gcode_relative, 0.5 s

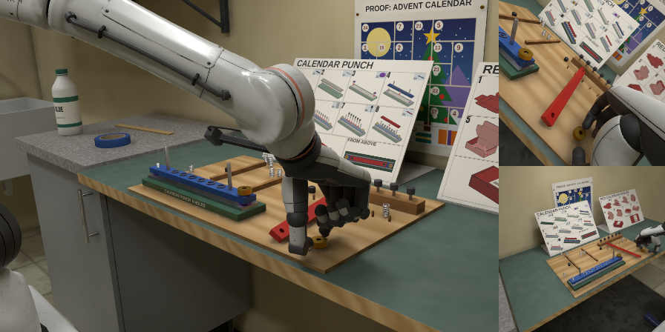R 500 -272 880, 4 0 -100, 98 20 4, 21, tips 24 37 154, 24 96 156, 9 62 106, -14 57 94, -30 56 85. Base. Camera -57 -750 1229, 63 72 -28, 74 -67 -5

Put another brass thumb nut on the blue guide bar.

G91 G1 X8.9 Y3.0 Z1.1 A0.0 B0.0 C0.0 S20.5
